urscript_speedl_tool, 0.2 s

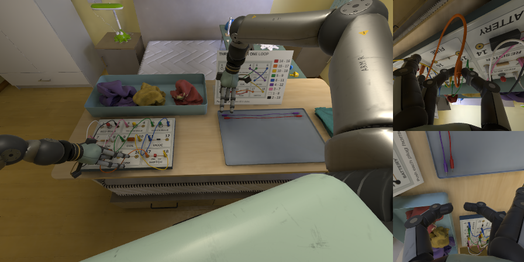R 129 517 569, -13 99 -8, 4 -7 -100, 18, tips 0 -19 129, 23 102 129, 0 17 130, -23 102 130. L -368 592 310, 26 86 44, -86 0 51, 5, tips 0 14 145, 23 -78 145, 0 -9 147, -23 -77 145. Base. Head -19 54. Camera 684, 0 81 58, 100 0 0

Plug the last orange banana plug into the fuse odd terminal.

speedl(in_tool([0.109, -0.013, 0.166, 0.07, 0.28, -0.58]), a=5) # right
rq_move(217) # right
set_thumb([0.000, 0.000, 0.000]) # right
set_index([0.000, 0.000, 0.000]) # right
set_middle([0.000, 0.000, 0.000]) # right
set_ring([0.000, 0.000, 0.000]) # right
speedl(in_tool([0.001, 0.001, 0.002, 0.00, 0.00, 0.00]), a=5) # left
rq_move(255) # left
set_thumb([0.000, 0.000, 0.000]) # left
set_index([0.000, 0.000, 0.000]) # left
set_middle([0.000, 0.000, 0.000]) # left
set_ring([0.000, 0.000, 0.000]) # left
set_base([0.000, 0.000, 0.00])
set_head([0.00, 0.00])
